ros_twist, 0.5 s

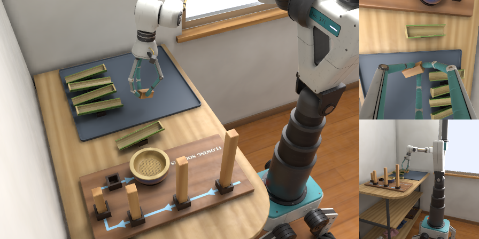R 517 -299 893, 20 11 -97, 83 -54 11, 24, tips 0 -20 199, 14 8 199, -17 9 199. Base. Camera 774 626 1726, -28 -64 -71, -92 40 0

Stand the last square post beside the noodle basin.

twist: {linear: {x: 0.099, y: 0.110, z: 0.010}, angular: {x: 0.35, y: -0.40, z: 0.51}}
gripper: {position: 0.010}
thumb: {thumb_x: 0.000, thumb_y: 0.000, thumb_z: 0.000}
index: {index_x: 0.000, index_y: 0.000, index_z: 0.000}
middle: {middle_x: 0.000, middle_y: 0.000, middle_z: 0.000}
cmd_vel: {linear: {x: 0.000, y: 0.000}, angular: {z: 0.000}}
